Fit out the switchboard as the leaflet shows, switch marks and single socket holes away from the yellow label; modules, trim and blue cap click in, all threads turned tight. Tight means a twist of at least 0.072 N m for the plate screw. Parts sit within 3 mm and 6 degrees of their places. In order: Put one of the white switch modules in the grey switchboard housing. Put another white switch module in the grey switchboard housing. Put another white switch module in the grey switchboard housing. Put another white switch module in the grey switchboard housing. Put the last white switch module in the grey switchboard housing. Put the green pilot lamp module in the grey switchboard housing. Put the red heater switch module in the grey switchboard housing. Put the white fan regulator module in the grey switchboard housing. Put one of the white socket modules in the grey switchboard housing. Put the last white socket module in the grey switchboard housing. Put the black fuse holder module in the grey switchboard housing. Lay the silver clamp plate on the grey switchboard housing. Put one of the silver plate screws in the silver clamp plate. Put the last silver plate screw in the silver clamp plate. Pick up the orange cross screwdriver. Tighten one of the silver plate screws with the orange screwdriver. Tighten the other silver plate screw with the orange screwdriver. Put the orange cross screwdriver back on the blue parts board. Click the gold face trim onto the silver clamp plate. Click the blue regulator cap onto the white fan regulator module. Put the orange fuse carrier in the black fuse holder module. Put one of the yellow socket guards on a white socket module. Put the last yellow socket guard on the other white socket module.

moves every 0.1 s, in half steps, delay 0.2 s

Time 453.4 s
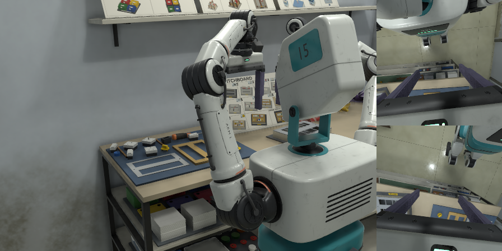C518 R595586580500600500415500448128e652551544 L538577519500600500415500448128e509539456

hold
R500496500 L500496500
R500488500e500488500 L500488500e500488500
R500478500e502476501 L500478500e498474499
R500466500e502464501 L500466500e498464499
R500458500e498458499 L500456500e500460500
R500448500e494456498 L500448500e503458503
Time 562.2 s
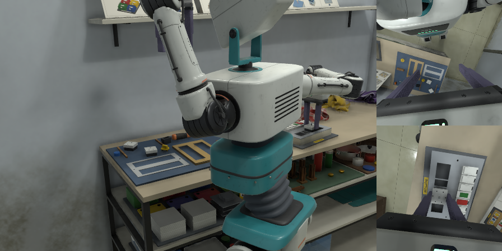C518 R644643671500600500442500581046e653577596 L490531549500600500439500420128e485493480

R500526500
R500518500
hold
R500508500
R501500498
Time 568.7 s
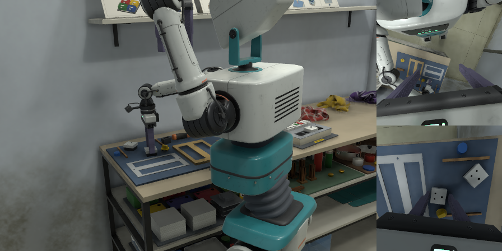C518 R453651631500600500473500596059e525570619 L490531549500600500439500420128e485493480

R500500500500500500460
hold
R500500500500500500460
R500500500500500500490
R500496500500500500490
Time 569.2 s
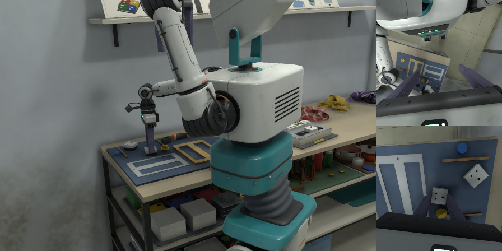C518 R453651631500600500473500596046e526570620 L490531549500600500439500420128e485493480

R500482500500500500490
R502462501
R506436502
R516420502
R542432506501498498500e548450536
R572458510499496498500e568460553
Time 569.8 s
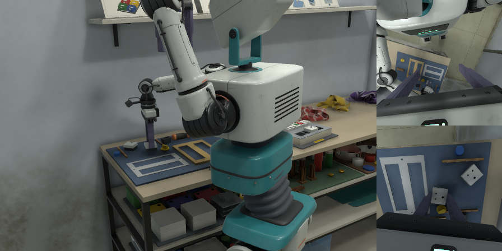C518 R453643632499600500473500596046e527565621 L490531549500600500439500420128e485493480

R601482518498494499500e600470566
R621496522498492499500
R631500520499492498500
R631500520499494498500
R631502520499494498500
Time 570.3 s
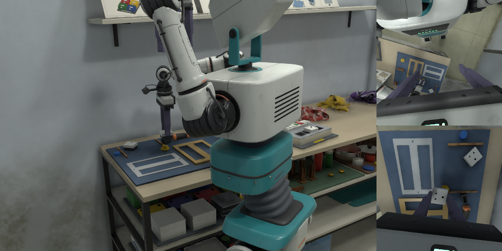C518 R478632636499600501468499595046e557555639 L490531549500600500439500420128e484493480

R633502521499492498500
R633502523499492498500
R631500522499492498500
R633502521499492498500
R633502521499492498500
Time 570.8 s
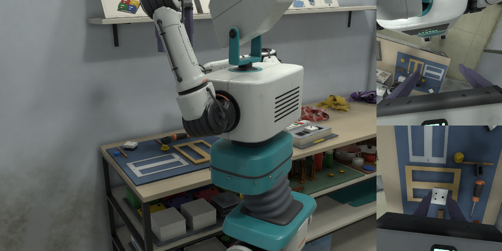C518 R514632641499600501461499592046e593557642 L490531549500600500439500420128e484493480

R633502523499492498500
R631502522499494498500
R631500522501494498500
R631500522501492498500
R633502523501492496500e586548423
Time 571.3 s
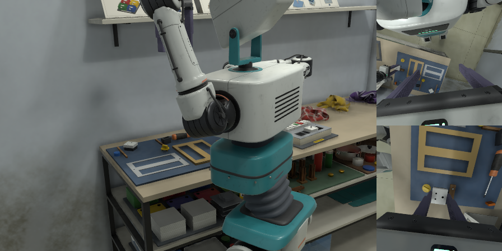C518 R549632647499600500455500589046e627567630 L490531549500600500439500420128e484493480

R633502523499492496500e577548420
R631502522499492498500
R635502522499494498500
R635500522501494498500e546506424
R635502523501492498500e540484430
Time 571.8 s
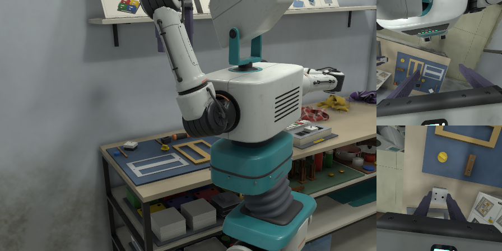C518 R584632653499600500449499586046e647578607 L490531549500600500439500420128e485493480

R633500523501492496500e531480440
R629500522501492496500
R609504518501494498500
R583512515501496498500
R551520510
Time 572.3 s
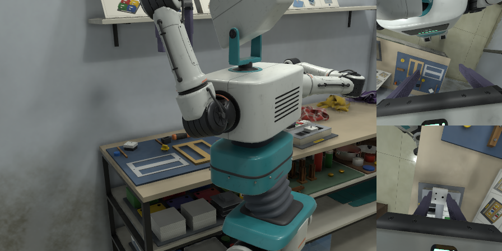C518 R619633658499600500443500582046e655575592 L490531549500600500439500420128e485493480

R524526505
R508518502
hold
hold
R500498500
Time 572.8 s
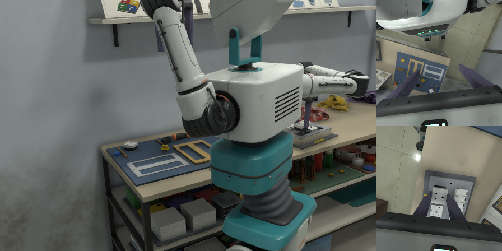C518 R628637660500600500442500581046e656575590 L490531549500600500439500420128e485493480

hold
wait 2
R500510500500498500500
R498520499e498512501
R500520500e498512501
R500516500
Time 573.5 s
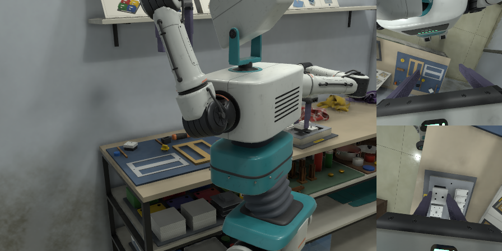C518 R628639660500600500441500581046e655576590 L490531549500600500439500421128e485493480

R501512498
R500508500
R500508500
R500506500
hold
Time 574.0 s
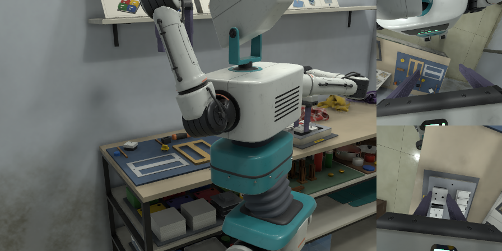C518 R628643660500600500441500581046e655577589 L490531549500600500439500420128e484493480

R500500500
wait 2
R500506500
R500514500
R500522500
R499526502
R500518500
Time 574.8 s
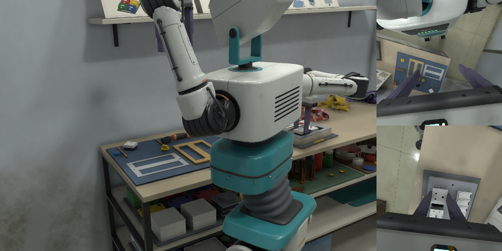C518 R628645660500600500441500581046e655577589 L490531549500600500439500420128e484493480

hold
R500508500
R500500500
R500498500
hold
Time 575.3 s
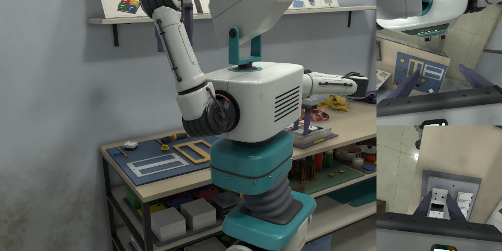C518 R628646660500600500441500581046e655576590 L490531549500600500439500420128e484493480

hold
R500498500500500500513
hold
hold
hold
R500492500
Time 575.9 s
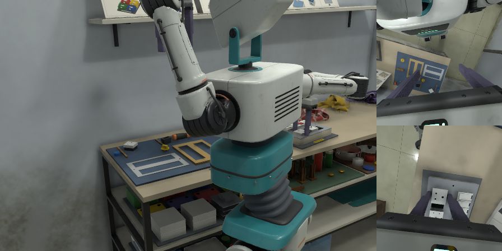C518 R628646660500600500441500581059e655576589 L490531549500600500439500420128e484493480

R500476500e500502500
R491462502500504500500e498500506
R475452507500512500500e495496517
R450460515500522500500e488494536
R421480521500536500500e478496554
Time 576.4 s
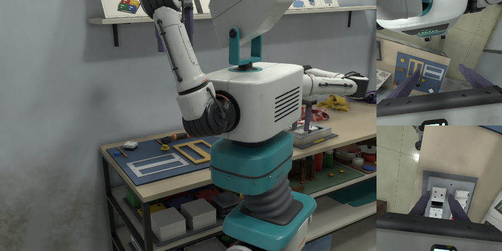C518 R627640660500600500443500582059e655576590 L490531549500600500439500420128e485493480

R399496527500548500500
R385500532500554500500
R378500534500558500500
R376500534499558502500e441486585
R378500534499558502500
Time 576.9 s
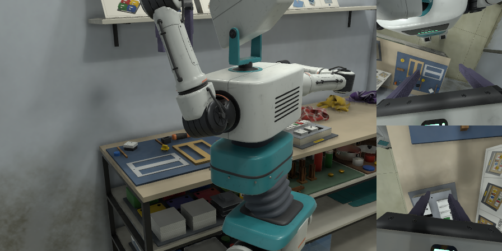C518 R602636667501600500480500598059e649574605 L490531549500600500439500420128e485493480

R378500534501558502500
R378500534502558501500
R378500534502558501500
R378500534502558501500
R378500534501558502500
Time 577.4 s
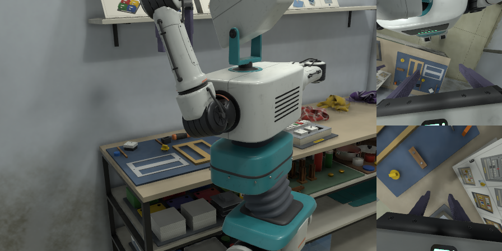C518 R565636677501600500539500592059e624566632 L490531549500600500439500420128e485493480

R383500531501556502500e394482543
R394502530502550501500e398482531
R416506524502540501500
R445516518501526502500
R472516511501514502500
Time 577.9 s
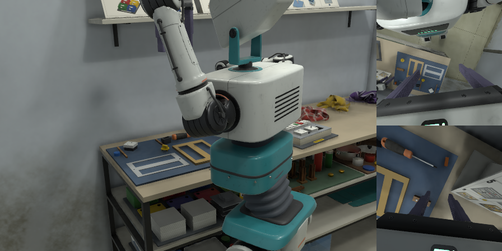C518 R535636685501600499578500563059e596562642 L490531549500600500439500420128e485493480

R490508506
hold
R500500500
hold
B500500503
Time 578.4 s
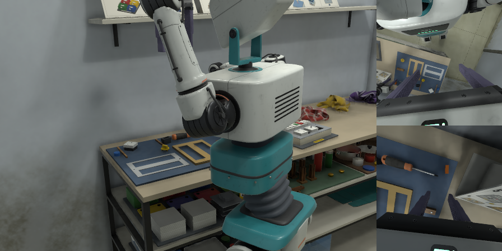C518 R531639687500600500581500558059e592562643 L490531549500600500439500420128e485493480

B500500512
B500500526
R498500499 B500500539
R496500499 L499500498 B500500550
L499500498 B500500560
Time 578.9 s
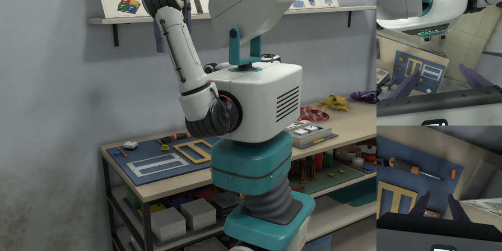C518 R519639685500600500577500564059e583562645 L487531544500600500445500416128e487493475

R499500498 B500500567
B500500572
B500500574
B500500574
B500500571
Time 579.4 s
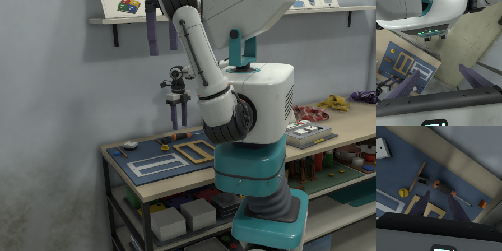C518 R476639669500600500558500581059e547562648 L481531525500600500468500405128e498493458

B500500566
B500500559
B500500549
B500500537
R501500502 B500500524
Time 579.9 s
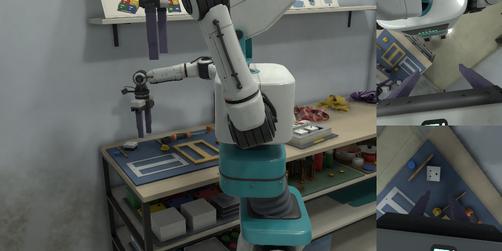C518 R440639646500600500537500593059e515562642 L479531507500600500492500400128e512493446

B500500511
R503500503 L501500502
R501500502
L499500502
hold
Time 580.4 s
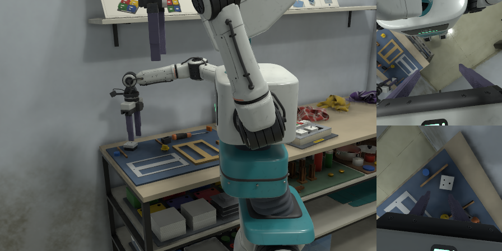C518 R435639641500600500533500594059e510562640 L480531504500600500496500400128e515493445

hold
hold
R494500507
R485500517
R474502526
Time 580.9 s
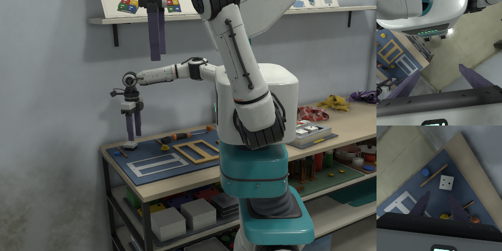C518 R434639642500600500533500594059e509562640 L480531504500600500496500400128e515493445

R467504534
R470510531
R479514521
R491510510
hold
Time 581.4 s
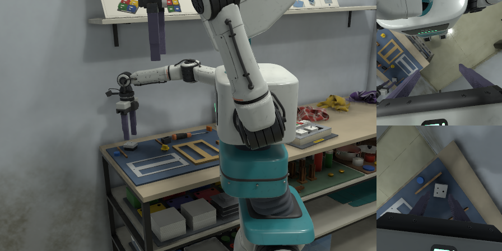C518 R427641649500600499533501594059e500564635 L479531504500600500496500400128e515493445

R500500500
hold
hold
R500524500
R502546501
R502548501
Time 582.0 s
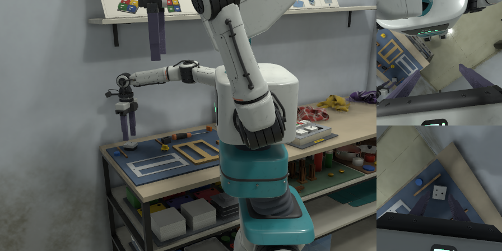C518 R427641649500600500533500594059e500564634 L479531504500600500496500400128e515493445

R499534502
R500516500
R500504500
hold
hold
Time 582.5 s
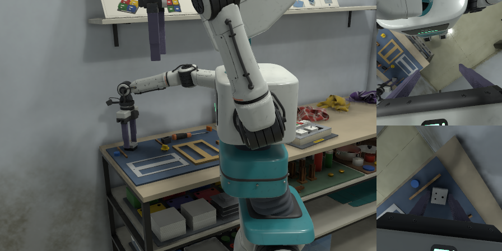C518 R427651649500600500533500594059e499568634 L479531504500600500496500400128e515493445

R500500500500500500460
R500500500500500500460
R500500500500500500460
R500500500500500500460
R500496500500500500490
R500482500500500500490
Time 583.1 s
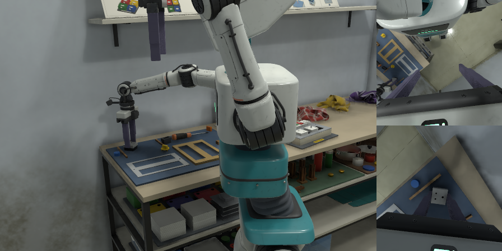C518 R427651649500600500533500594046e499568634 L480531504500600500496500400128e515493445

R502462501500500500490
R506434502500498500500
R517416505500492500500
R546426515500478500500
R575450523500462500500
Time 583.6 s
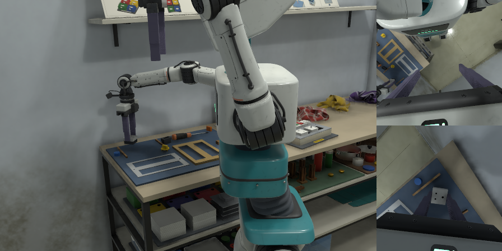C518 R429637650500600500531500595046e503563636 L479531504500600500496500400128e515493445

R601476533499450498500
R620494538499442498500
R630502539499436498500
R630502539499434498500
R630500539499436498500
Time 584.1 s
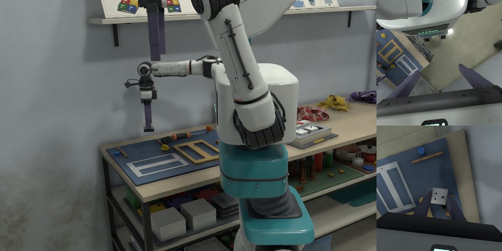C518 R457631659499600501483499599046e532564648 L479531504500600500496500400128e515493445

R630500541499436498500
R630502541499436498500e612534488
R630502541501436498500e607536480
R628502540500436500500e599530474
R628500540499436498500e592522468
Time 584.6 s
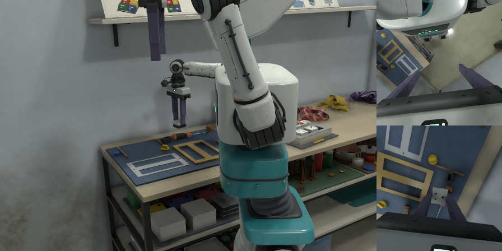C518 R492631669499600500430499571046e564572646 L480531504500600500496500400128e515493445

R620502538499440498500e578520466
R607504534501446498500e566516467
R576512524501462498500
R548520516501476498500
R521514508501488498500
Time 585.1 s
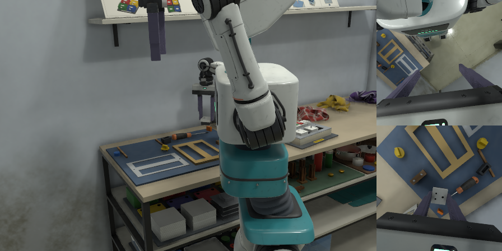C518 R521632678499600499404499528046e584577638 L480531504500600500496500400128e515493445

hold
R500500500
hold
B500500499
B500500492
B500500480
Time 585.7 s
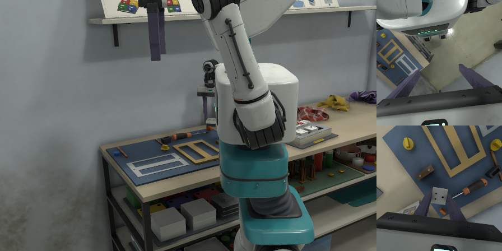C518 R524634680500600500403500523046e585577637 L480531504500600500496500400128e515493445

R502500501 B500500465
L501500502 B500500452
R504500501 B500500442
B500500434
B500500429
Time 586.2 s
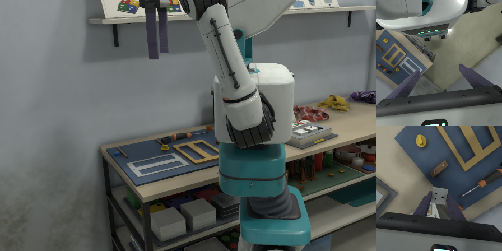C518 R549634682500600500407500536046e603577631 L479531515500600500482500402128e506493451

B500500428
B500500430
B500500434
B500500441
B500500451
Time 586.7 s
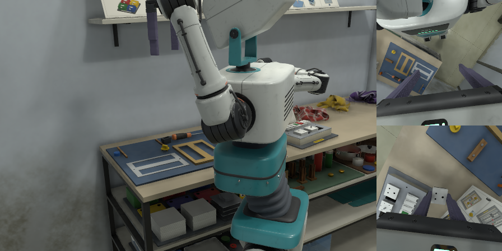C518 R595634678499600500420500560046e634577614 L484531535500600500456500410128e492493467

R498500499501500498500 B500500464
B500500478
hold
R498498501 L498500499
hold
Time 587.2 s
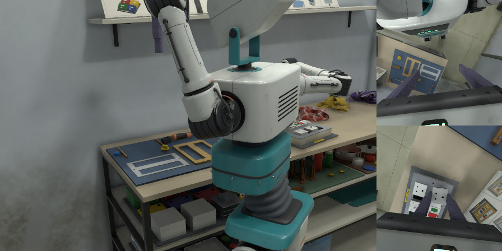C518 R615634672500600500428500569046e645577604 L487531544500600500446500416128e487493475

hold
hold
R516488502500502500500
R536478506500504500500e506484493
R570484511500510500500e510476488
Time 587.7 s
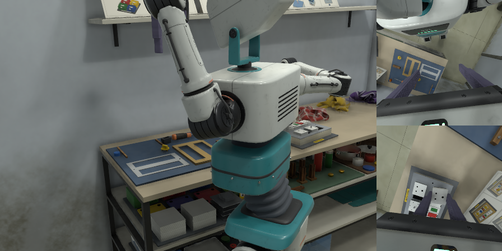C518 R614634672500600500427500569046e645577605 L487531544500600500446500416128e487493474

R597494517500514500500
R617500521500516500500
R625502523501516498500
R609510520503514497500e497498510
R585520516503510497500e495506509
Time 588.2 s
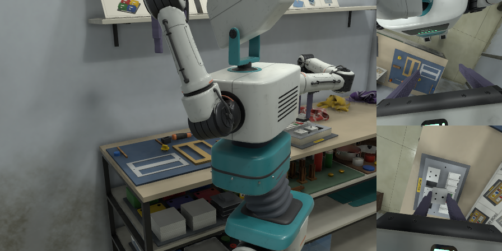C518 R638631676499600499436500577046e647572603 L487531544500600500446500416128e487493474

R552528508501506498500
R524528505
R508518502
hold
hold
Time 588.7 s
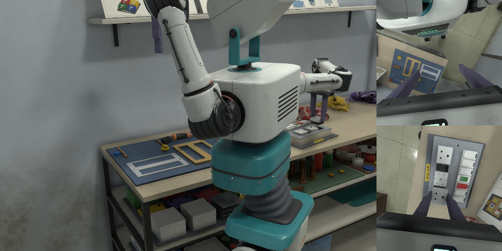C518 R654637679500600500441500581046e645573605 L487531544500600500446500416128e487493474

hold
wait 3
R501510498
R501522496500502500500
R502522499
R502516501
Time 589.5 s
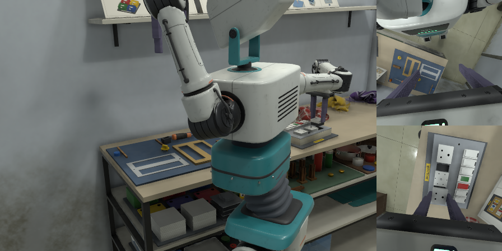C518 R654639679500600500441500581046e646574604 L487531544500600500446500416128e487493474

R500510500
R498508499
R500506500
R500506500
hold
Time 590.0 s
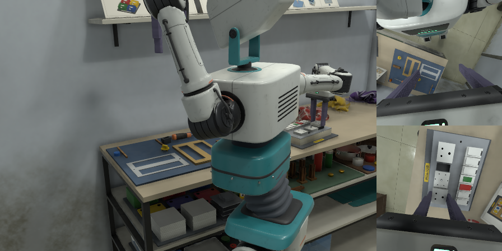C518 R655642679500600500442500581046e646574604 L487531544500600500446500416128e487493474

hold
hold
R500506500
R500512500
R499520502
R500526500
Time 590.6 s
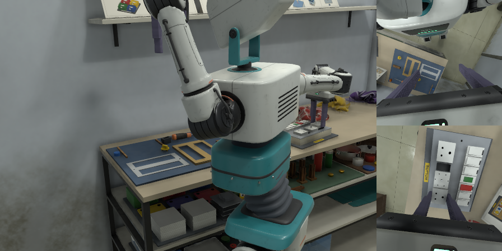C518 R655644679500600500442500581046e646575604 L487531544500600500446500416128e487493474

R500520500
hold
R500508500e501508498
R500500500e501506496
R500498500
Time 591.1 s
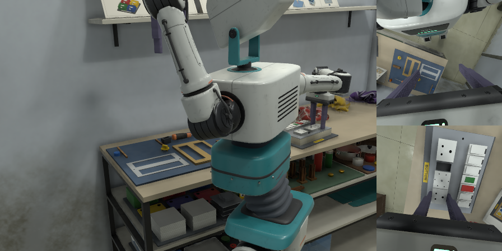C518 R655646679500600500442500581046e645576604 L487531543500600500446500416128e487493474

hold
hold
R500498500500500500513
hold
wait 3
R500500500
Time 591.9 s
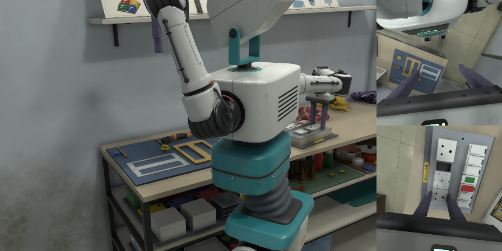C518 R655646679500600500442500581059e645576604 L487531544500600500446500416128e487493474

R500490500
R500474500
R490464499500502500500
R474462497500506500500
R447470495500512500500e504498495
